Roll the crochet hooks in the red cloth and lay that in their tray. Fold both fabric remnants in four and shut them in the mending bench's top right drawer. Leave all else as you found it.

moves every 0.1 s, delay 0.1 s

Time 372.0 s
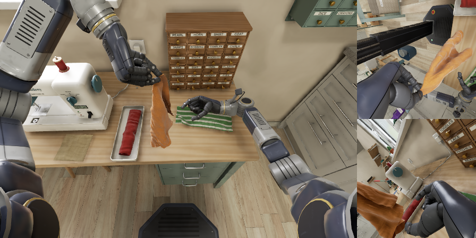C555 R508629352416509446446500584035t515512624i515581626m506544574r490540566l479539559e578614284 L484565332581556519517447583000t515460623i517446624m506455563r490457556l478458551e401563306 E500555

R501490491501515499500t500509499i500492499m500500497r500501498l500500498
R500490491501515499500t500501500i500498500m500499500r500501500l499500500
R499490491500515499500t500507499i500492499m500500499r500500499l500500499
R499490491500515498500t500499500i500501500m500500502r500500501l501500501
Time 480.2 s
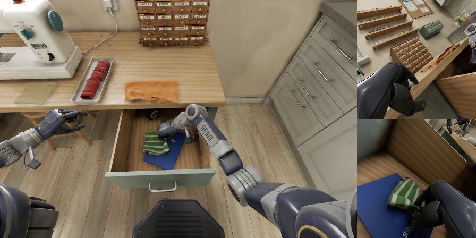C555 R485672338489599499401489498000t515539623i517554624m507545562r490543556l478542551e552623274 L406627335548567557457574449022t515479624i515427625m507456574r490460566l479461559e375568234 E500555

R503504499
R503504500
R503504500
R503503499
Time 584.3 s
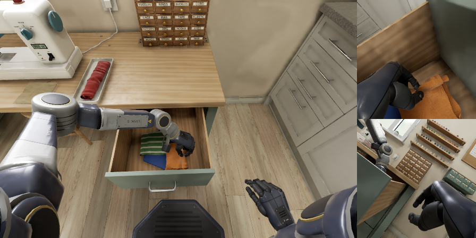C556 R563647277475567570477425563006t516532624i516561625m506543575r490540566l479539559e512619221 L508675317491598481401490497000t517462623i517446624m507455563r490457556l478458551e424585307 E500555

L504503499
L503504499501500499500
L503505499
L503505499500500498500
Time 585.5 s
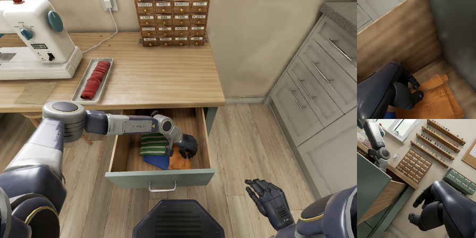C556 R563647277475567570477425563006t516532624i516561625m506543575r490540566l479539559e512619221 L513681317495599484400495497000t517462623i517445624m507455563r490457556l478458551e426591306 E500555

hold
hold
hold
hold
hold
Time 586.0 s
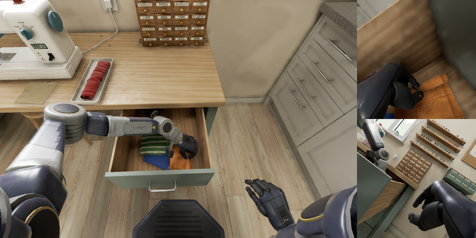C556 R563647277475567570477425563006t516532624i516561625m506543575r490540566l479539559e512619221 L513682317496599485400496497000t516461623i517445624m507455563r490457556l478458551e426592305 E500555

Lt501485494i502514494
Lt500487496i501511496
Lt500489496i501510496
L500500499t500492498i501507498m500500502r500501502l501501501
Lt499500500i500500499m499500504r500501503l501501504
Lt499505501i499495501m500503508r500502508l500501505
L500500500t499506501i499494501m500501508r500501505l500501504
Lt499506501i499494502
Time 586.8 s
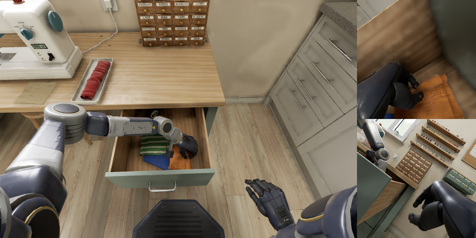C556 R563647277475567570477425563006t516532624i516561625m506543575r490540566l479539559e512619221 L513682317496599485400496497000t515464624i516442625m507457569r490459561l479459555e426592305 E500555

Lt500504500i500496500m500499503r500500502l500500502
L500500499t500504500i499496500m500500502l500500502
Lr500500502
hold
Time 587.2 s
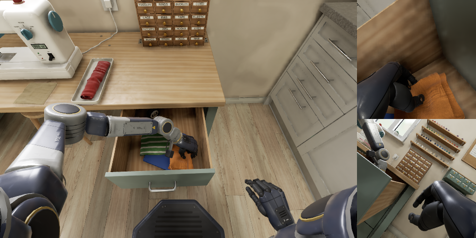C556 R563647277475567570477425563006t516532624i516561625m506543575r490540566l479539559e512619221 L513683317496599484400496497009t515470624i515436625m507456574r490459564l478460558e426592305 E500555

Lt500503500i500498500r500501501l500501501
L500500499t500503500i500497500r500501501
hold
Ll501500501
L500500500t500502500i500499500
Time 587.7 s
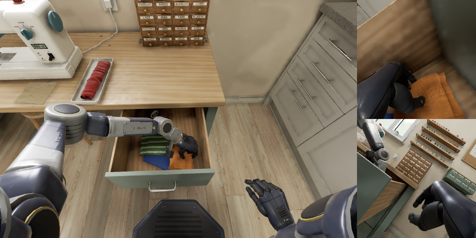C556 R563647277475567570477425563006t516532624i516561625m506543575r490540566l479539559e512619221 L513683317496599485400496497014t515473624i515433626m507456574r490460566l478461559e426592305 E500555

Li500499500
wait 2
L501496499
L502493499
L502489499
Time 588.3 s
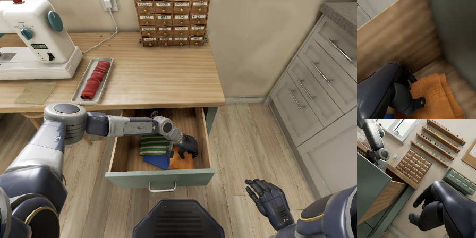C556 R563647277475567570477425563006t516532624i516561625m506543575r490540566l479539559e512619221 L513682317496599485400496497016t515475624i515432626m507456574r490460566l479461560e426592305 E500555

L501485499
L501481499499500500500
L500479499
L499479499499500501500
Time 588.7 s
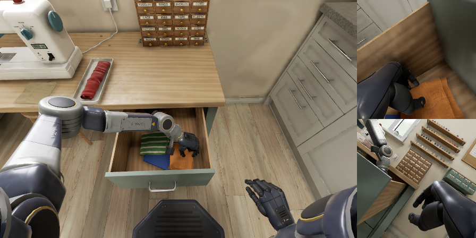C556 R563647277475567570477425563006t516532624i516561625m506543575r490540566l479539559e512619221 L514675317496599484400496497016t515475624i515432626m507456574r490460566l479461560e426587307 E500555

L498479500499500502500
L496478500498500502500e495488502
L495478500498500502500
L494479499498500502500
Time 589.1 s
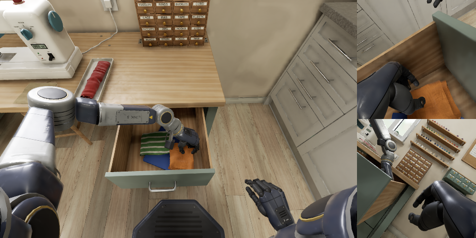C556 R563647277475567570477425563006t516532624i516561625m506543575r490540566l479539559e512619221 L513666317494598482400493497016t515475624i515432626m507456574r490460566l479461560e424581309 E500555

L493479499
L492480500498500502500
L492481500498500502500
L492482500498500501500
